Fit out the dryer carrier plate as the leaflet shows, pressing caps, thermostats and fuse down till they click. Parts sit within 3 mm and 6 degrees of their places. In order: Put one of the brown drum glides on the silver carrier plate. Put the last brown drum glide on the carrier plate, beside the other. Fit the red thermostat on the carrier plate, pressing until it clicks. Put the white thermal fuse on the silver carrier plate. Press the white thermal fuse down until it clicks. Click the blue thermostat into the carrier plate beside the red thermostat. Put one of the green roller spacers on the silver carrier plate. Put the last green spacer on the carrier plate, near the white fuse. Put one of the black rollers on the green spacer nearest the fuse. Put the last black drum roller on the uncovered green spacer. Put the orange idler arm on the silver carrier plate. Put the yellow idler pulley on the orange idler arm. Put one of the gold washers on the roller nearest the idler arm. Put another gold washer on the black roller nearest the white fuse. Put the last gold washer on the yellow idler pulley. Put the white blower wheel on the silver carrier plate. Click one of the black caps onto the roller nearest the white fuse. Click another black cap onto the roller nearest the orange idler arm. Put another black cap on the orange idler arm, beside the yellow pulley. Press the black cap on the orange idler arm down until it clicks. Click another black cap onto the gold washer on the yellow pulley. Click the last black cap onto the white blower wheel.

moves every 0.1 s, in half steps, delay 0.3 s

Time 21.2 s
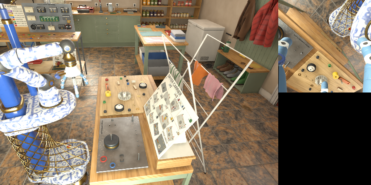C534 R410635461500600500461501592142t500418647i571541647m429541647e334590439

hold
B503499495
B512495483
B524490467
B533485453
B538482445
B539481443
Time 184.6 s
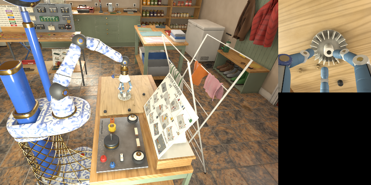C534 R478686537499600499559501581044t500468647i525514647m475514647e408585519

hold
Rt500501500i499499500m502499500
Rt500501500i501500500m500501500
R500504500t500501500
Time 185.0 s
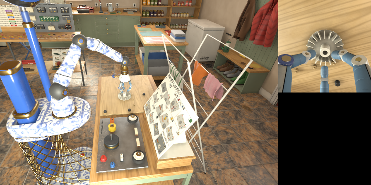C534 R478686538500600500559500581038t500471646i522513646m477513646e408586520

R498512502
R498524502m499500500
R498534502
R498534500
R500526500
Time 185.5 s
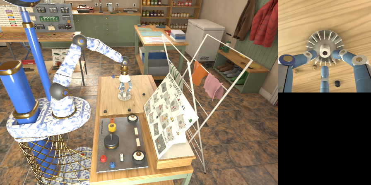C534 R478688539500600500559500581038t500473646i523513647m477514646e408586521

R500516500t500505500i496498500m504498500
R500506500t500510500
Rt500505500i496498500m504498500
Rt500505500i496497500m504498500
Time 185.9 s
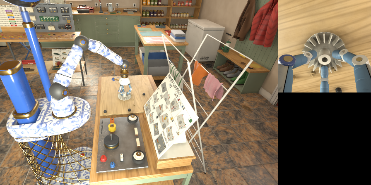C534 R478694539500600500559501581038t500473646i523513647m477513646e410588522

Ri496497500m504498500
Ri496498500m504498500
Rt500507497i491495496m508495496
Rt500513494i484491491m516491491
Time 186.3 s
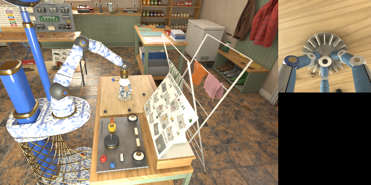C534 R478695539500600500559500581027t500480647i519511647m481511646e410589522

R498490498t500514493i483490490m517490490
R499474496t500512494i485492491m514492492
R499460471t500511495
R495452432500502500500e484464461
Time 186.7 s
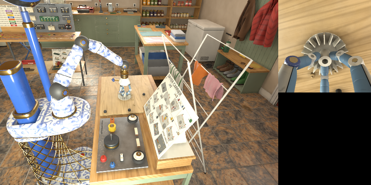C534 R478695539500600500559500581022t500482646i517509646m483510646e410588522

R493454395t500512494i484490490m516491491e482456446
R489462379500502500500t500513494i483490490e488458439
R490470371500504502500m517491491e492462438
R489476367t500514493i482490490m517491490e494468438
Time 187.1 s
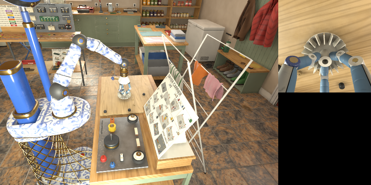C534 R477688532500600500559500581021t500483646i517510646m484509646e408584517

R489480365e495474441
R491482365498502500500e497478443
R491482367498504500500e500482447
R491482367498504502500e504488452
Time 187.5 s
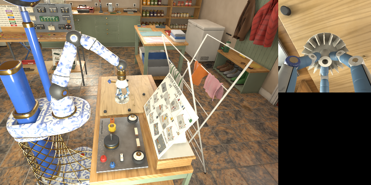C534 R475681506500600501561499579021t500483646i517509646m484509646e405575504

R491482365498504502500i481489489e507492457
R491482365e512496461
R491480365500502500500e518498464
R491480365500504500500e525504468
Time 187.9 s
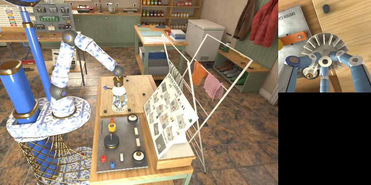C534 R473677478500600501563499578021t500483646i517509646m484509645e405571492

R491482365498504500500e531508469
R491482367e538512468
R492482371498502500500
R493484383498504500500
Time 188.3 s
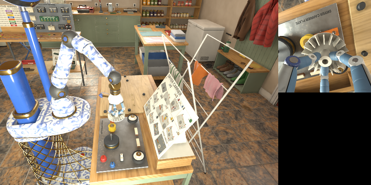C534 R470673449500600501564499577021t500483646i517509646m484509645e408571484

R495488408
R496490439
R498494465
hold
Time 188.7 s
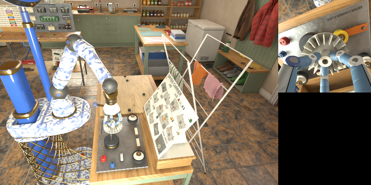C534 R468669422500600501566499575021t500483646i517509646m484509645e417574476

hold
hold
R498512498498500502500
R499524496495500505500
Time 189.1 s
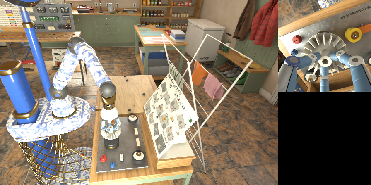C534 R467668413500600500566500575021t500483646i517509646m484509645e420575472

R498526498
R500522500
R498520500
R498518500
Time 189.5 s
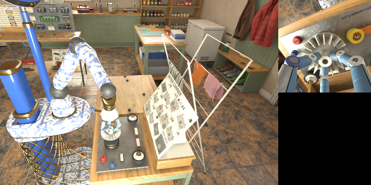C534 R467671413498600499566502575021t500483646i517509646m484509645e421576473

R500510500
hold
Rt500515492m518491490
hold
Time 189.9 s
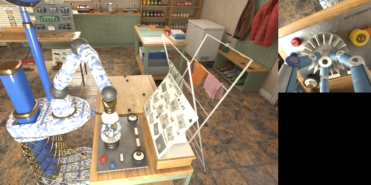C534 R467675413498600498566503575021t500483646i517509645m484509645e423577473

Rt500516492i480489489
R500500502i479489488m519490490
R500496502498500500500t500517491i479488487m520490489
R500496502
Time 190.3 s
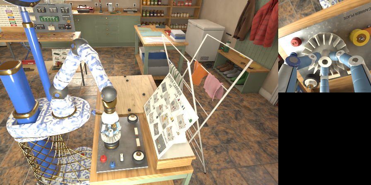C534 R467675413498600498566503575021t500483646i517509645m484509645e423577472

R500498502e505502509
R500504500e509504506
R502510502e508504501
R500508500
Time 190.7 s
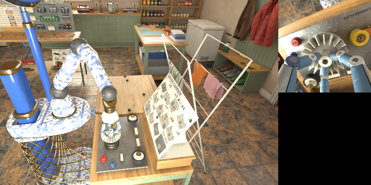C534 R467675413498600497566504575021t500483645i517509645m484509645e422577473

R500502500
hold
hold
R500518500
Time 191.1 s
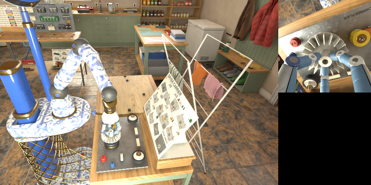C534 R467676413498600497566504575021t500483645i517509645m484510645e424578474

R500534500
R500538500
R500530500t500512494i484491491m515492492
R500518500t500504498i494497498m505497498
Rt500499500i500501500m499500500
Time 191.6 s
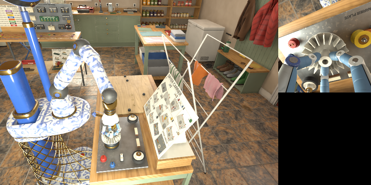C534 R467680413498600497566504575021t500483645i517509645m484510645e425579473

Rt500499500i501501500m499501500
Rt500498500i501501500m498501500
Rt500498500i502501500
Rt500497500i503501500m497502500
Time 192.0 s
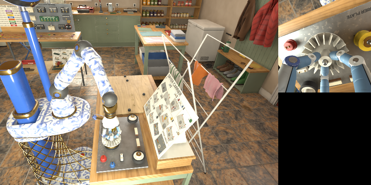C534 R467684413498600497566504575024t500481646i518510646m483510646e427580473

hold
Rt500497500i501501500m498501500
Rt500497500i501501500m498501500
R500496500t500497501m498501501
R500482500
R499464504
R503452517500502500500t500499500
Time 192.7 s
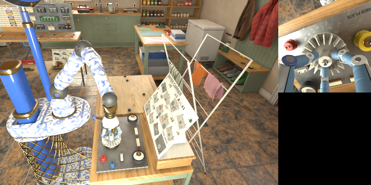C534 R467684413498600497566504575032t500477646i521512646m479512646e427580473

R510452538t500502500i498500501m502499500
R520462574502502500500t500504499i497499499m504497499e470484538
R529474606502502500500t500502500i499500500m502499500
R534486625502504500500t500504499i496497499m504497499
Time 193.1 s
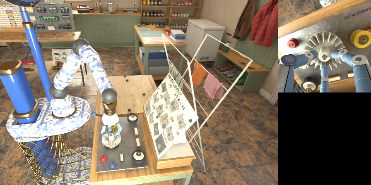C534 R467678415498600497566503575035t500475647i522512646m478513647e424578474

R534494629t500499501i500500501m499500501
R534500629502504500500t500499500e482500548
R534504629e488506549
R534514629502502498500t500499500m499501500e496510548
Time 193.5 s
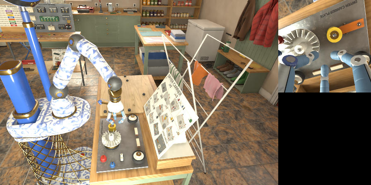C534 R474671438498600498568503573028t500478646i519511646m481511646e415574485

R532522625502504498500e505516547
R533536621e514524551
R532550615502502498500e522530552
R526560599502502498500e527534549
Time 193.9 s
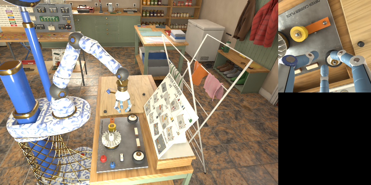C534 R481672462499600498570502572031t500477646i520511647m480511647e414575493

R521562580502504498500e526534543
R514552553e520528529
R509536530e514518516
R504518511502500498500e507508505
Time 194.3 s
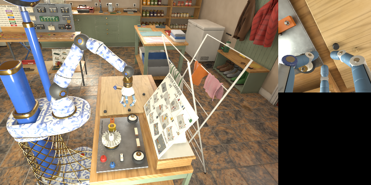C534 R487682486499600498571502570031t500476647i520511647m480512647e418581504

hold
hold
hold
hold
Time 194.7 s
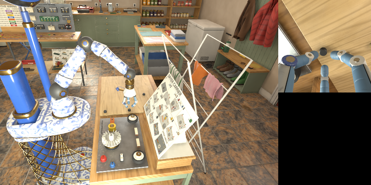C534 R490691494499600499572501569031t500476647i520511647m480512647e421586509

R501508496
R501520494
R501532494
R501538494
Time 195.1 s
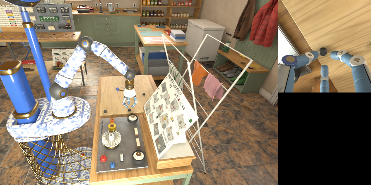C534 R490691494500600500572500569031t500476647i520511647m480512647e421586509

R499532496
R500522498t500503500i497498500m503498500
R500510500t500505500i495497500m504497500
Rt500505500m504497500
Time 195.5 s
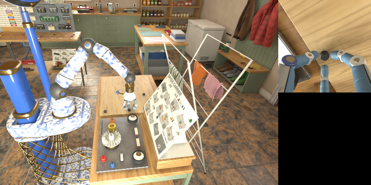C534 R490698493499600500572501569031t500476647i520511647m480512647e424588509

Rt500505500i496498500m505497500
Rt500503499i495497498m505498498
Rt500509496i488493494m512493494
R500496500t500514493i481489489m518490489
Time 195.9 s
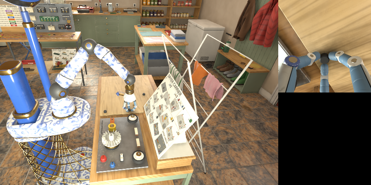C534 R490700493500600500572500569022t500481647i516509647m483509647e426589509

R500480500t500512494i484491491m515491491
R501460496t500511495i486492492m514492492
R503432482500502500500t500510495i487493492m513493493e476474486
R506414461500502500500i488493493e476470476
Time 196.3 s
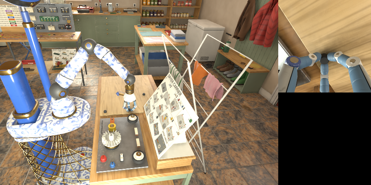C534 R490699493500600500572501569016t500483646i513507646m486508646e425589509

R514432425500502500500m512493493e496480465
R520462392500504500500e521494457
R524482374e538504451
R523488368500504500500e545510448
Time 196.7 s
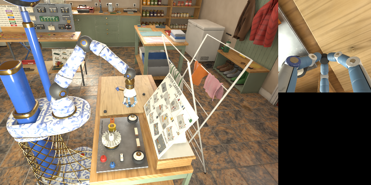C534 R491684487500600500573500569016t500484646i513508646m486508646e421584506

R524492366e547518445
R524494364500504500500e550522441
R524494364i487492492m513492493e551526437
R524494366498504498500e547530433
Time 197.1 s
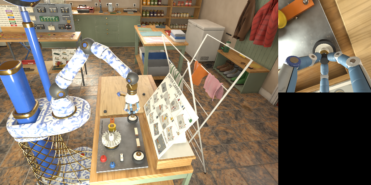C534 R495681461500600500575500567016t500484646i513508646m486508646e427584496

R524494366e544536426
R524494366498504498500e543542420
R524494364e543548412
R523494368498504500500
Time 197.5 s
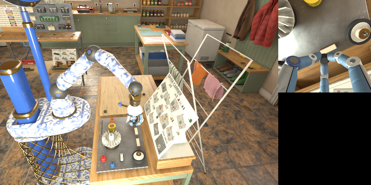C534 R500679432500600500576500565016t500483646i513507646m486508646e438590482

R522494378
R520496392498502498500
R515498421
R510498451500502498500
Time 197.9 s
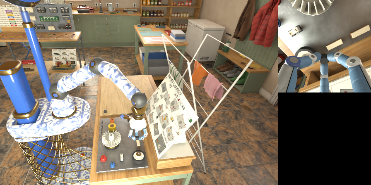C534 R504678404499600500577501563016t500483646i513507646m485508646e447600463

R507498481
R503498494
R500500500498500498500
hold
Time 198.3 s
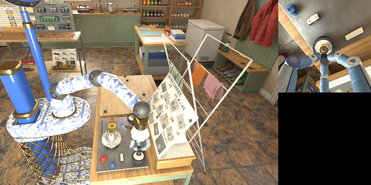C534 R506678389499600500578501562016t500483646i513507646m485508646e449610447

hold
R500506502
R498514502496500497500
R497520504
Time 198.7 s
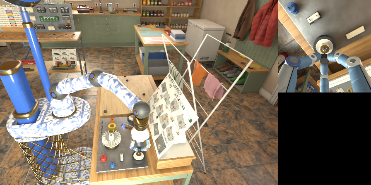C534 R506678389500600500578500562016t500483646i513507646m485508646e449610447

R497522504496500497500t500511495i487492493m514491493
R498522502
R498518502498500500500
R498514500
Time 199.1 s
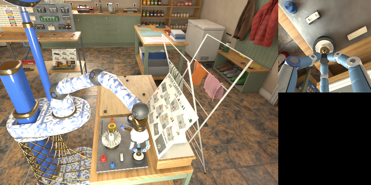C534 R506681389501600498578500562016t500483646i513507646m485508646e449609449

R500514500t500513494i485490491m516491490
R500514500t500516492i481488488m520488487
R500514500t500517491i480488487m521488486
R498514500e507508505
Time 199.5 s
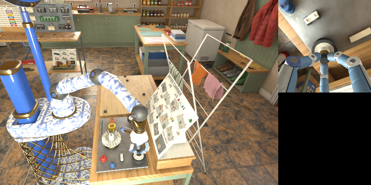C534 R506685389502600497578501562016t500483646i513507646m486507646e449609450

R498514500i480488487
R500516500t500517491i480487486m520487486
R500518500t500518491i479487486m521486486
R498518500t500518490i479486485m522485485
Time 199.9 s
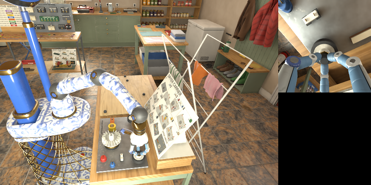C534 R506687389502600497578500562015t500484645i513507646m486508646e450610450

Rt500519490i478486485m523485484
Ri476486483m525486483
Rt500520489
hold
